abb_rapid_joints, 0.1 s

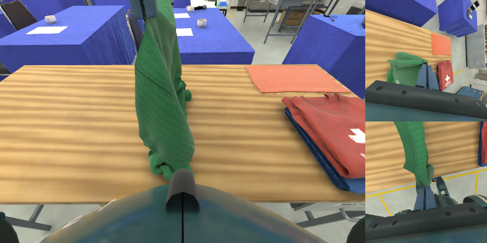R joints 149 3 -100 77 147 -102 72, 308 41 1192, 2 -7 -100, 2 -100 7, 2. L joints 113 24 -81 58 116 -74 31, 610 57 1182, 35 -62 -70, -27 -79 56, 3. Torso joints 298. Base. Head 0 48. Camera 108 -1 1224, 67 0 -74, 0 -100 0
T_ROB_R: MoveAbsJ [149.3,2.6,-99.5,77.1,146.6,-101.9,72.5], vmax, fine, tool0;
T_ROB_R: g_MoveTo 2.2;
T_ROB_L: MoveAbsJ [113.5,24.1,-81.4,58.4,116.3,-74.0,30.7], vmax, fine, tool0;
T_ROB_L: g_MoveTo 2.6;
Set_torso [298.3];
Set_base [0.0,0.0,0.0];
Set_head [0.0,48.1];

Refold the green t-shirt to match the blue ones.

T_ROB_R: g_MoveTo 4.5;
T_ROB_L: MoveAbsJ [113.5,24.1,-81.4,58.5,116.3,-74.0,30.7], vmax, fine, tool0;
T_ROB_L: g_MoveTo 5.6;
Set_base [0.0,9.3,0.0];
